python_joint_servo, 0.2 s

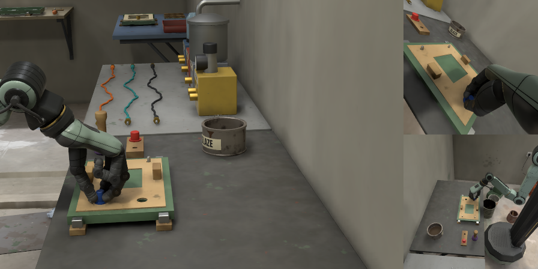R joints 16 -5 126 22 -89 -32, 490 -20 55, 1 0 -100, 92 38 1, 4, tips 19 42 149, 32 64 150, 8 66 149, -13 52 67. Torso joints 685. Camera 645 -1110 517, 4 95 -31, 100 -5 -2
arm.servo_j([0.273, -0.090, 2.195, 0.384, -1.559, -0.560])
arm.gripper.move(0.004)
arm.move_thumb(0.019, 0.042, 0.149)
arm.move_index(0.032, 0.064, 0.150)
arm.move_middle(0.008, 0.066, 0.149)
arm.move_ring(-0.013, 0.052, 0.067)
torso.move(0.685)

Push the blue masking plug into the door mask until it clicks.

arm.servo_j([0.272, -0.086, 2.203, 0.381, -1.579, -0.553])
arm.gripper.move(0.000)
arm.move_thumb(0.022, 0.063, 0.142)
arm.move_index(0.029, 0.055, 0.146)
arm.move_middle(0.007, 0.059, 0.146)
